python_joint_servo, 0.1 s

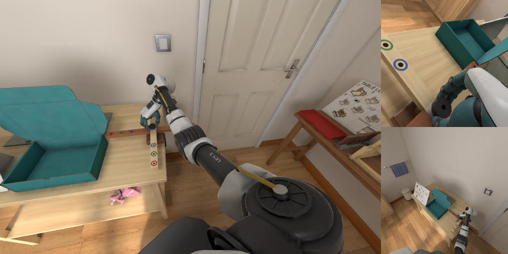R joints 59 14 56 48 -109 -77, 602 -254 107, 0 0 -100, 12 99 0, 25, tips 15 26 124, 24 66 126, 6 66 125, -10 40 61, -21 39 55. Torso joints 319. Base. Head -40 42. Camera 84 -57 622, 53 -47 -70, -64 -77 4
arm.servo_j([1.026, 0.243, 0.984, 0.834, -1.897, -1.340])
arm.gripper.move(0.025)
arm.move_thumb(0.015, 0.026, 0.124)
arm.move_index(0.024, 0.066, 0.126)
arm.move_middle(0.006, 0.066, 0.125)
arm.move_ring(-0.010, 0.040, 0.061)
arm.move_little(-0.021, 0.039, 0.055)
torso.move(0.319)
base.move(0.000, 0.000, 0.000)
head.move(-0.696, 0.734)

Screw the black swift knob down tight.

arm.servo_j([0.870, 0.263, 1.266, 0.810, -1.775, -0.976])
arm.gripper.move(0.010)
arm.move_thumb(0.016, 0.049, 0.117)
arm.move_index(0.022, 0.053, 0.122)
arm.move_middle(0.006, 0.056, 0.121)
arm.move_ring(-0.010, 0.040, 0.059)
arm.move_little(-0.021, 0.039, 0.054)
head.move(-0.695, 0.733)
